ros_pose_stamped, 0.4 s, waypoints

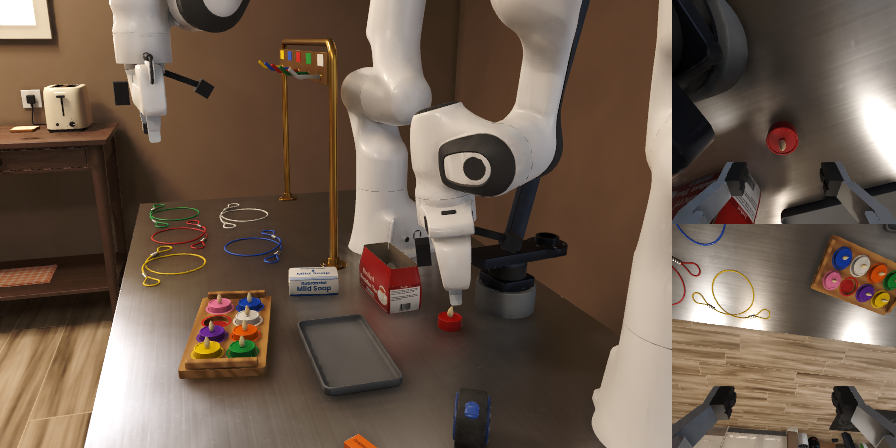R 536 -282 300, 0 0 -100, 0 100 0, 80. L 129 30 71, -12 7 -99, 47 88 0, 60. Camera 629 750 445, -37 -88 -30, -92 38 0
right_pose: {position: {x: 0.5362, y: -0.2822, z: 0.2997}, orientation: {x: 0.000, y: 1.000, z: 0.000, w: 0.000}}
right_gripper: {position: 0.0800}
left_pose: {position: {x: 0.1289, y: 0.0300, z: 0.0715}, orientation: {x: -0.241, y: -0.968, z: -0.018, w: 0.067}}
left_gripper: {position: 0.0600}

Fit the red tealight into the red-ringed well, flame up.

right_pose: {position: {x: 0.5363, y: -0.2821, z: 0.2997}, orientation: {x: 0.000, y: 1.000, z: 0.000, w: 0.000}}
left_pose: {position: {x: 0.1300, y: 0.0277, z: 0.0231}, orientation: {x: -0.241, y: -0.968, z: -0.016, w: 0.068}}
